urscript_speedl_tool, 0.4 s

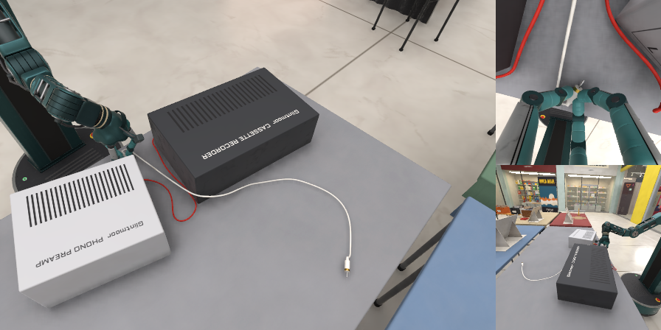R -329 746 598, 0 100 0, -81 0 -58, 5, tips 0 -18 152, 6 4 149, -6 4 149. Base. Camera 1563, 4 79 61, 100 -6 0

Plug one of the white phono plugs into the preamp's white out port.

speedl(in_tool([0.000, 0.000, 0.000, 0.00, 0.00, 0.00]), a=5)
rq_move(206)
set_thumb([0.000, -0.055, 0.025])
set_index([0.069, 0.039, 0.039])
set_middle([-0.065, 0.036, 0.037])
set_base([0.000, 0.000, 0.000])
